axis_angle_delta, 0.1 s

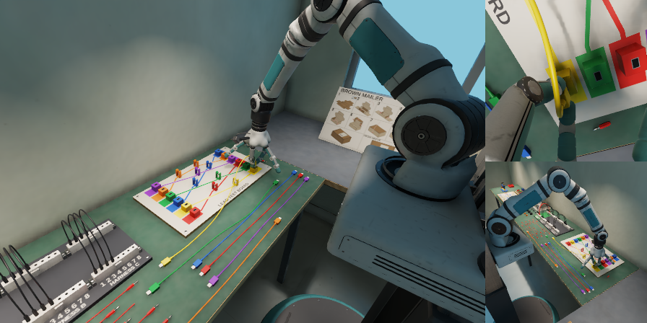R 540 -250 819, 1 3 -100, 14 -99 -3, 81, tips 0 -15 149, 111 -37 130, 69 96 129, -6 11 146, -112 -36 129. Base. Camera 162 532 1367, 41 -74 -54, -85 -52 7

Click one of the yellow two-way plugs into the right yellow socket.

position: -0.1 0.0 -0.6; rotation: -0.25 0.97 -0.01 0.1; gripper: 6.6; thumb: 0.0 1.0 -0.5; index: 0.0 0.0 0.0; middle: 0.0 0.0 0.0; ring: 0.4 -1.1 -0.6; little: -0.1 0.0 0.0
base: 0.0 0.0 0.0
